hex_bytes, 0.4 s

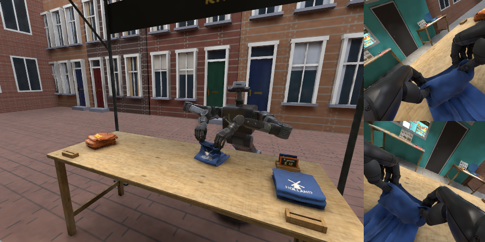R 158 412 1159, 7 95 -29, -60 -19 -77, 0, tips 17 44 122, 20 58 126, 4 55 124, -12 50 120, -28 54 109. L 244 414 1067, -29 95 7, 76 19 62, 0, tips 17 -42 123, 21 -58 126, 4 -56 125, -12 -51 121, -28 -53 109. Base. Camera 545, 0 22 98, 100 0 0

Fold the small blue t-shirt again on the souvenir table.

7FB80980680B801803FFF8008008008008008008008008008008008008008008008017EE8017F58017FDFFF8008008008008008008008008008008008008008008008157FD800
